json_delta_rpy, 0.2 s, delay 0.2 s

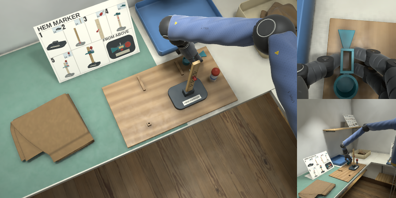R 920 -332 42, 2 -42 -91, -100 -5 0, 15, tips 0 -19 175, 15 18 177, -15 19 177. Base. Camera 255 181 1441, 36 -15 -92, -38 -93 0

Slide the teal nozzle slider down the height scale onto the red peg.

{"arm": {"position": {"x": -4.7, "y": 2.4, "z": 52.9}, "rotation": {"roll": 0.0, "pitch": -0.2, "yaw": -5.2}, "grip": 0.00}}
